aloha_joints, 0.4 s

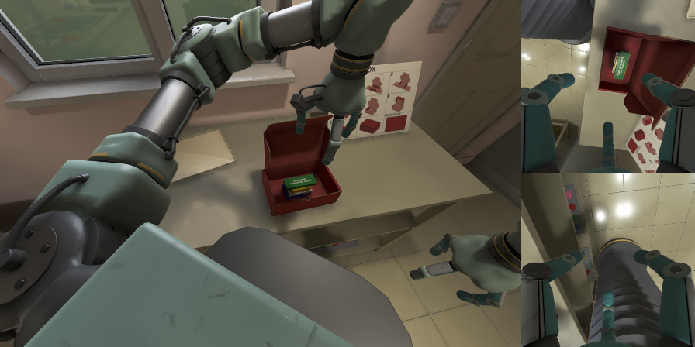R joints 112 61 -124 135 -118 86 44, 349 -281 129, 0 0 -100, -100 -5 0, 85, tips 0 -51 147, 44 25 146, -43 25 146. L joints 98 20 -72 101 -131 139 111, 451 55 306, 0 0 -100, 17 99 0, 108, tips 0 62 147, 53 -31 146, -54 -31 146. Torso joints 367. Base. Head 27 52. Camera 93 34 595, 55 29 -79, 46 -89 0
[1.713, 0.347, -1.263, 1.758, -2.295, 2.421, 1.943, 0.76, 0.000, 0.062, 0.147, 0.053, -0.031, 0.146, -0.054, -0.031, 0.146, 1.957, 1.058, -2.157, 2.360, -2.054, 1.499, 0.774, 0.60, 0.000, -0.051, 0.147, 0.044, 0.025, 0.146, -0.043, 0.025, 0.146, 0.367, 0.000, 0.000, 0.000, 0.479, 0.901]

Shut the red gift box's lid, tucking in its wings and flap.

[1.721, 0.376, -1.284, 1.711, -2.299, 2.411, 1.907, 0.76, 0.000, 0.062, 0.147, 0.054, -0.031, 0.146, -0.054, -0.031, 0.146, 1.936, 1.003, -2.140, 2.316, -2.024, 1.472, 0.729, 0.68, 0.000, -0.058, 0.147, 0.051, 0.030, 0.146, -0.051, 0.029, 0.146, 0.367, 0.000, 0.000, 0.000, 0.479, 0.901]
